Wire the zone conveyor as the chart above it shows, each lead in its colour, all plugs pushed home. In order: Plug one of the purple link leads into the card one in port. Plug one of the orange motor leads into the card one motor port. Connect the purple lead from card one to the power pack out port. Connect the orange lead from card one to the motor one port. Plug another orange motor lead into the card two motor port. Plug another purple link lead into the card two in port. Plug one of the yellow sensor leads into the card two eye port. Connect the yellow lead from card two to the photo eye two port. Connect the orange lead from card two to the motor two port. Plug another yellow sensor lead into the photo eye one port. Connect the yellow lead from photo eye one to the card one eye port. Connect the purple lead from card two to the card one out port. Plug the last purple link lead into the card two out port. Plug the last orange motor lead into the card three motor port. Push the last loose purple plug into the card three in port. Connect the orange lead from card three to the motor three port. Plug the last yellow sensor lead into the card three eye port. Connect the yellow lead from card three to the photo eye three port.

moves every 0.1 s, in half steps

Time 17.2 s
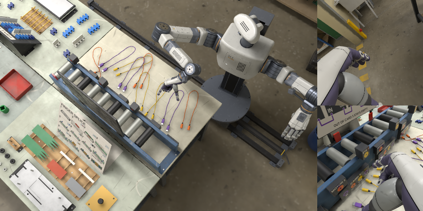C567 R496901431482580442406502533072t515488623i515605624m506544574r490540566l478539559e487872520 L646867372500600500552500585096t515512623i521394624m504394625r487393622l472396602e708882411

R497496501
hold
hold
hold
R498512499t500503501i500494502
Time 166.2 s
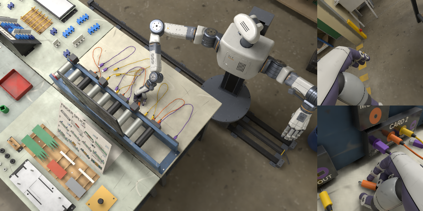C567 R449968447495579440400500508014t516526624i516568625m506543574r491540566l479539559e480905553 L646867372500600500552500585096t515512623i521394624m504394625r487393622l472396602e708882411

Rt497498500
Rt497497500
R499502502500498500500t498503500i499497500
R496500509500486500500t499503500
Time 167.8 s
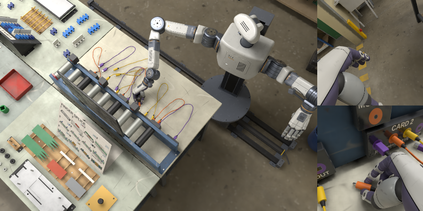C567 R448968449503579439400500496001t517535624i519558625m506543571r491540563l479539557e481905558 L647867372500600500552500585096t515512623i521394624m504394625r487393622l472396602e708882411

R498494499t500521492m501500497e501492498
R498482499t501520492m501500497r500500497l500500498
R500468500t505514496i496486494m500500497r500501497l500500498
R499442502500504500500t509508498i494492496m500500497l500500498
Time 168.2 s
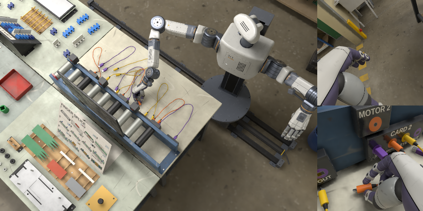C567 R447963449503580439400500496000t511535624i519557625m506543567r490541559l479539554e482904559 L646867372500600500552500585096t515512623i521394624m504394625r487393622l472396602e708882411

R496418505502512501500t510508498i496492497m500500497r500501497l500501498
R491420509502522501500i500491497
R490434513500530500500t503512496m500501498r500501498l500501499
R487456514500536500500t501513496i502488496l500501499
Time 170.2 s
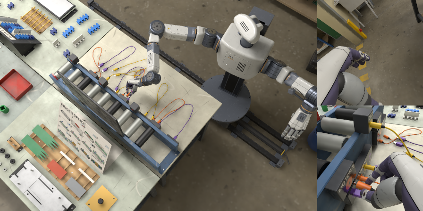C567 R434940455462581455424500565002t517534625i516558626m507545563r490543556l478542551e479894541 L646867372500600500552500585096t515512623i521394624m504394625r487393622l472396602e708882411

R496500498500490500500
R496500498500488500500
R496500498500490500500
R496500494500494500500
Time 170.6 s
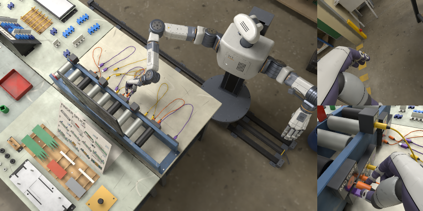C567 R433940454465581452419500559002t517534625i516558626m507545563r490543556l478542551e479895544 L646867372500600500552500585096t515512623i521394624m504394625r487393622l472396602e708882411

R493500490
R493500490
R494500493500502500500
R495500496
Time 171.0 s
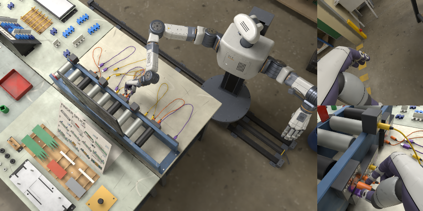C567 R432940453465581452419500559002t517534624i516558626m507545563r490543556l478542551e479895542 L646867372500600500552500585096t515512623i521394624m504394625r487393622l472396602e708882411

Rt501511496i502488495
Rt501514496i502486495
R499502497t502516495i503484494
Rt503521492i504480491
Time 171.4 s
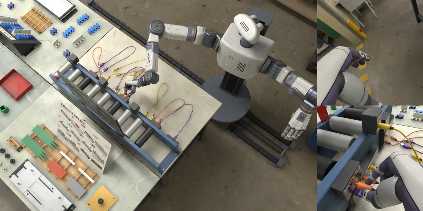C567 R432940452465581452419500559001t516535624i516558626m507545563r490543556l478542551e479895542 L646867372500600500552500585096t515512623i521394624m504394625r487393622l472396602e708882411

R500502496t504528487i506471485
R499502493500502500500i504470485
R500500491500504500500t504528487i503470484
R500500491500506500500i505470485
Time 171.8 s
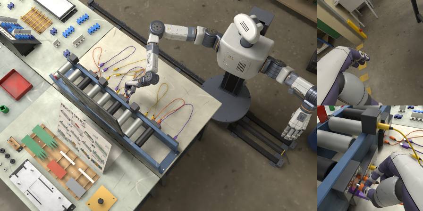C567 R432940452464581453421500561000t516542622i517550623m507545563r490543556l478542551e479894541 L646867372500600500552500585096t515512623i521394624m504394625r487393622l472396602e708882411

R500502491t502523489i504477488
R498504495500504500500t502523489
R498502499500504500500t499499502i499503502m499498512r500497510l501497509
R499500497500504500500t500500502i499502502
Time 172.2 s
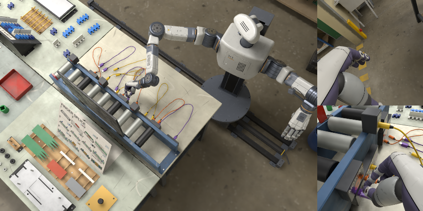C567 R431941451463581454422500563000t515541623i517553625m506543569r490541561l479539556e479894538 L646867372500600500552500585096t515512623i521394624m504394625r487393622l472396602e708882411

R499500497500504500500t500501502i499500502
R499500497500504500500t500504499i500496499m500501502
Rt502517493i503483493m500501498r500500498l500501498
R500500500t503526488i505475487m501500497r500500497l501500497
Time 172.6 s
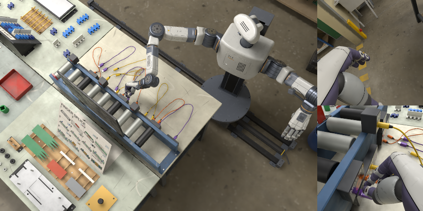C567 R431941450462581455424500565000t515542624i517552625m506544573r490540565l479539559e479894537 L646867372500600500552500585096t515512623i521394624m504394625r487393622l472396602e708882411

Rt502517493i503484493m500500497r500500497l501501497
Rt502512495i502488495m500500498
Rt502502498i501498498m500500499r500500501l501500500
Rt501489500i499511501m500500502r500500502l500500502
Rt500482500i498518501m500500504r500500502
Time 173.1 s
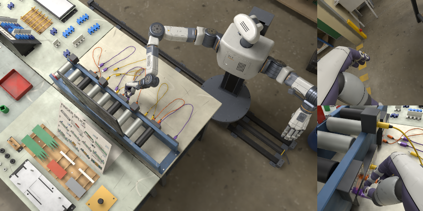C567 R431941450462581455424500565000t515540623i517554625m506544571r490540564l479539557e479894537 L646867372500600500552500585096t515512623i521394624m504394625r487393622l472396602e708882411

Rm500500502r500500502l500500502
Rm500500502r500500502
hold
Rl500500501
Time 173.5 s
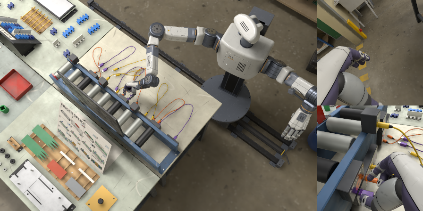C567 R431941450462581455424500565017t514524624i515570626m506544574r490540566l479539559e479894537 L646867372500600500552500585096t515512623i521394624m504394625r487393622l472396602e708882411

R504500502
R514502504500498500500t501501501
R528510506499496502500
R547524509497490501500
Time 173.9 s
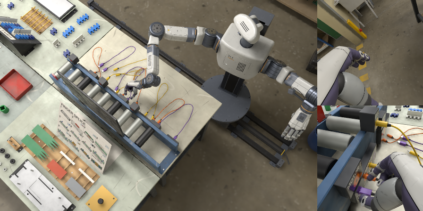C567 R433941451462581455423500564017t515524624i515570626m506544575r490540566l479539560e479894538 L646867372500600500552500585096t515512623i521394624m504394625r487393622l472396602e708882411

R554542508497484501500
R544564496497480501500
R528582487497478501500
R509584486499480502500
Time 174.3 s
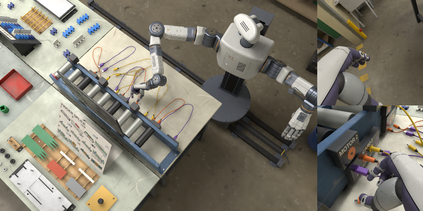C567 R443952451467579449416500554017t515525625i515570626m506544575r490540566l479539560e479899542 L646867372500600500552500585096t515512623i521394624m504394625r487393622l472396602e708882411

R498574490500484500500
R495556496500486500500
R500538500500482500500e501506512
R506520501500476500500
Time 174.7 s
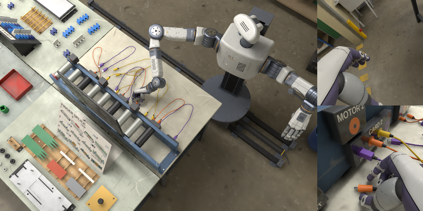C567 R444967449474579445409500542017t515525625i515570626m506544575r490540566l479539560e478903543 L646867372500600500552500585096t515512623i521394624m504394625r487393622l472396602e708882411

R512504499500472500500
R515502501501470498500
R515502501501470498500t499500500i499499500
R511502501500478500500
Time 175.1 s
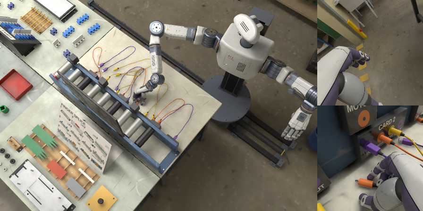C567 R447967449487579441402500521017t515525625i515571626m506544575r490540566l479539560e479903550 L646867372500600500552500585096t515512623i521394624m504394625r487393622l472396602e708882411

R506504501500488500500i500498499
R503504499501494498500
Ri500498499
R500502500500500500500
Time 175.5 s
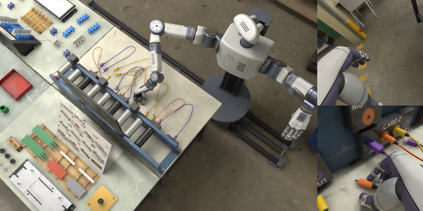C567 R448967449491580440401500515015t516526624i515569625m506544575r490540566l479539560e480904552 L646867372500600500552500585096t515512623i521394624m504394625r487393622l472396602e708882411

Rt499498500i500501500
hold
R498502499500502500500t499504500i500498501
R496500500500504504500
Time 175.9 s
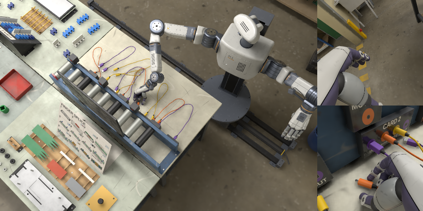C567 R448968449490579440401500516015t516527624i515569625m506544575r490540566l479539560e480904552 L646867372500600500552500585096t515512623i521394624m504394625r487393622l472396602e708882411

R493498501501506507500i500496500
R493500501502506505500t499504500i500493500
R496504500t499504500i500493500
R497504501t500504500i501494500
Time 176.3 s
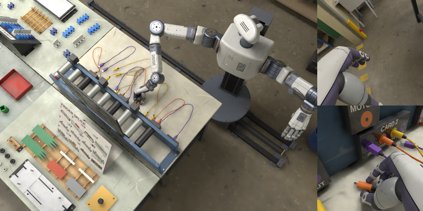C567 R447967449486580441402496519007t516531624i515563626m506544575r490540566l479539560e480904551 L646867372500600500552500585096t515512623i521394624m504394625r487393622l472396602e708882411

R497506501t499504500i501492499
Rt499501500i500496499
Rt499509497i501490496m500500498r500500499l500500499
Rt500517494i503483493m500500497r500500497l500500497
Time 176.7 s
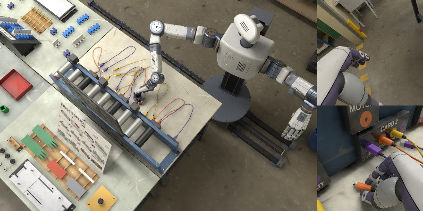C567 R446967449486579441402496519003t516532625i516558626m506544574r490540566l479539560e480904551 L647867372500600500552500585096t515512623i521394624m504394625r487393622l472396602e708882411

Rt501523491i504479491m500500497
Ri504480492m500500497r500500497l501500497
Rm500500497r500500497
R498500499t500520492m500500497r500500497l501501498
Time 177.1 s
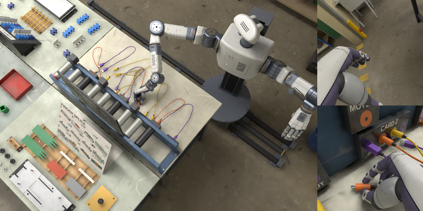C567 R446968449486579441402496519001t517535624i523557626m506544571r490540563l479540556e480904551 L647867372500600500552500585096t515512623i521394624m504394625r487393622l472396602e708882411

R500494500t502519493i495480491m500500497r500500497l500501498
R499486502
R498476504501502498500t504509497i497488494m500500497r500501497l500500498
R495456506501508498500t503503500i501494498m500500497r500501498l500501498
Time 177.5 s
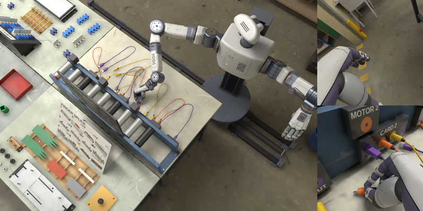C567 R446964449486580441402497519000t513542621i517550623m506544567r490540559l479540553e480903552 L647867372500600500552500585096t515512623i521394624m504394625r487393622l472396602e708882411

R490434507500516500500t503502500i501496499m500500498r500502499l500500499
R489440515501524498500t502499503i499501502m500500509r500499508l500498507e501476494
R487452518499532497500r500499508e499476484
R484460519499536497500t502501501i500499500m500500507e498482481
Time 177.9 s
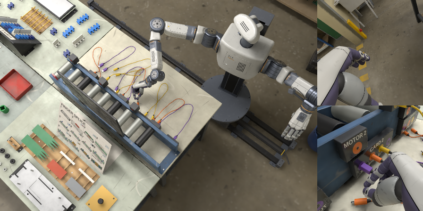C567 R444952452477580444407498536000t514540624i517552626m506543572r490540564l478539558e480899551 L647867372500600500552500585096t515512623i521394624m504394625r487393622l472396602e708882411

R483464518501536498500t502504499i500495499
R484470515501528498500t502512495i502487495m500500498r500500498l501501498
Rt502510497i502489497m500500497r500500497
R499498502t501504499i500495499m500500497r500500497l501501497
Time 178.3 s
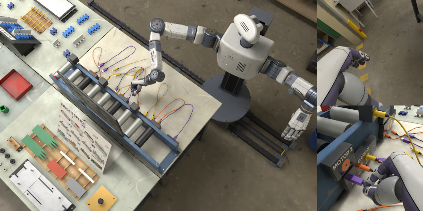C567 R441946455468580449415499553000t514541624i518551625m506544572r490540564l479539558e480897548 L646867372500600500552500585096t515512623i521394624m504394625r487393622l472396602e708882411

Rt501503499i500496499m500500497r500500497l500500498
Rt501502499i500497499l500500498
Rt501497499i500504500m500499500r499500500l500500501
Rt501490500i498513501m500500503r500500502
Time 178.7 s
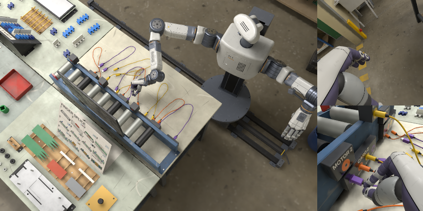C567 R441946455468580450415499553000t514539624i517550625m506543570r490540561l479540556e480897548 L646867372500600500552500585096t515512623i521394624m504394625r487393622l472396602e708882411

Rt501486500i498516500m500500505l500499504
Ri498518500r500500502
Ri499509499r500500502l500500502
Rr500500502
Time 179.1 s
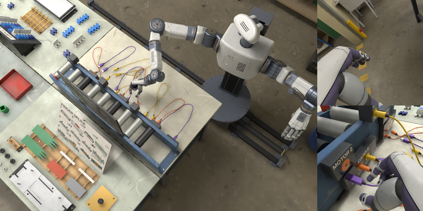C567 R441946455468580450415499553015t515526624i515568626m506543574r490540564l479539559e480897548 L646867372500600500552500585096t515512623i521394624m504394625r487393622l472396602e708882411

Rr500500502
R503502499
R506510496500496500500
R510522487498488499500
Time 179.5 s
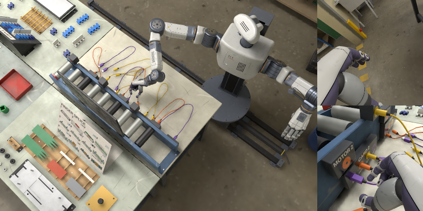C567 R441947455468580449415499552017t515524624i515569625m506543575r490540566l479539560e480897548 L646867372500600500552500585096t515512623i521394624m504394625r487393622l472396602e708882411

R517538477498478499500t500501500
R522552473497472501500
R518564475498472499500
R510566483500476500500
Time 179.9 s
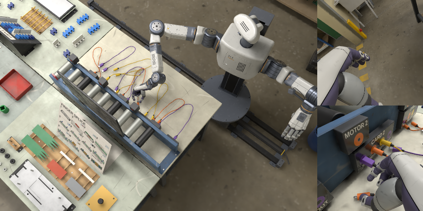C567 R445957450478579443407500536016t515525624i515569625m506543575r490540566l479539560e479901548 L646867372500600500552500585096t515512623i521394624m504394625r487393622l472396602e708882411

R502556492500480500500
R499544497500484500500
R505528503500484500500
R513514506500482500500
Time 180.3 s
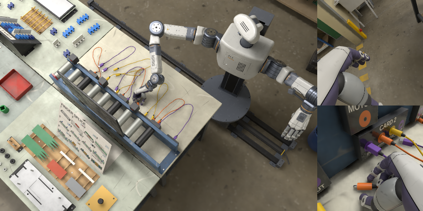C567 R447967449487580441402500521015t515526624i515569625m506543575r490540566l479539560e479904549 L646867372500600500552500585096t515512623i521394624m504394625r487393622l472396602e708882411

R513504506500484500500
R509502504500488500500
Rt499503500i500496500m500500499r500500499
Rt500507499i501492499m500500497r500500497l500500497
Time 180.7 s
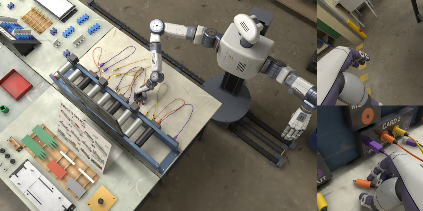C567 R449968449491580440401499514013t516527624i515567625m506543574r490540566l479539560e480904553 L646867372500600500552500585096t515512623i521394624m504394625r487393622l472396602e708882411

Rt500509498i501491498l501500497
R500502500t500505499i501495499m500500497r500500497
Rt499493501i499506501m500500502r500500502l500500502
Rt499490502i499508502r500500502l500500502
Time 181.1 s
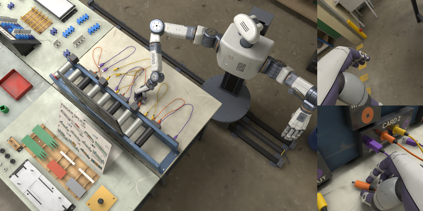C567 R449968449491580440401500514009t516530623i516564625m507543573r490540564l479539558e480904553 L646867372500600500552500585096t515512623i521394624m504394625r487393622l472396602e708882411

Rt498489502i499507501
Ri499505500r500500501l500500501
Rt498495500i499503500
R497502496500502500500t499506500i500496500
